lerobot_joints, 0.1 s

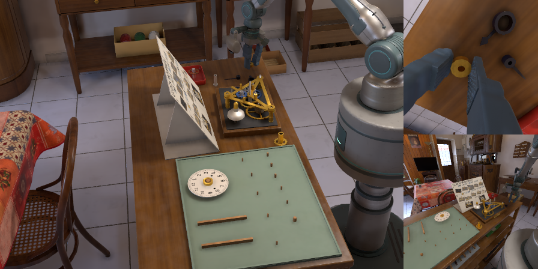R joints 46 50 89 9 40 2, 481 -424 36, 9 6 -99, 81 57 11, 25. Torso joints 165. Base. Camera 555 1607 1242, 5 -79 -61, -100 -3 -5
{"j1.pos": 45.7, "j2.pos": 49.8, "j3.pos": 89.4, "j4.pos": 9.4, "j5.pos": 40.0, "j6.pos": 2.0, "grip.pos": 27, "t1.pos": 164.9, "forward.pos": 0.0, "left.pos": 0.0, "turn_left.pos": 0.0}

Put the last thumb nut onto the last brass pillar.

{"j1.pos": 44.8, "j2.pos": 47.4, "j3.pos": 91.3, "j4.pos": 9.0, "j5.pos": 42.3, "j6.pos": -14.7, "grip.pos": 0, "t1.pos": 164.8, "forward.pos": 0.0, "left.pos": 0.1, "turn_left.pos": 0.0}
